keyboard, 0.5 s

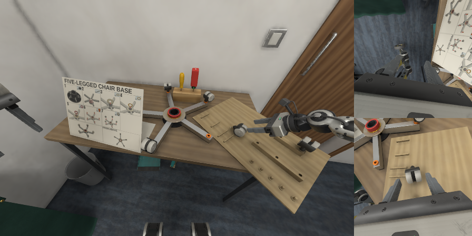R 363 427 360, -48 71 51, 73 0 69, 64. L -362 223 151, 1 100 -1, 40 0 91, 62. Base. Head 0 46. Camera 530, 0 72 69, 100 0 0

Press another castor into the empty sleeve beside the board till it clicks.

R> a15 f32 w13
